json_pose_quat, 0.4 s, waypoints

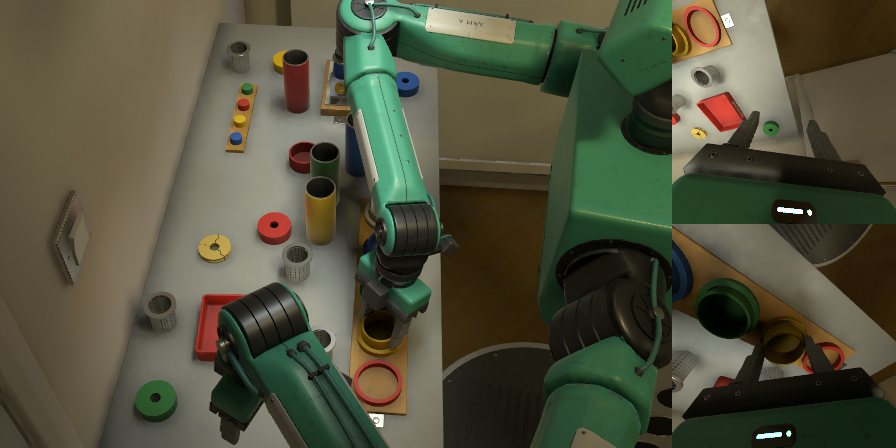R 359 134 40, 10 14 -98, -82 58 0, 59. L 474 400 210, 17 -4 -99, 25 97 0, 71. Camera 267 815 1085, 15 -63 -76, -97 -24 1
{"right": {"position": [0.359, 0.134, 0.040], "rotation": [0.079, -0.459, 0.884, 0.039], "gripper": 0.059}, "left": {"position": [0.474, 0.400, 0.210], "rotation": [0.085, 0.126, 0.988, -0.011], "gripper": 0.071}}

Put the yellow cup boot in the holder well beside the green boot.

{"right": {"position": [0.359, 0.135, 0.036], "gripper": 0.053}, "left": {"position": [0.474, 0.399, 0.210]}}
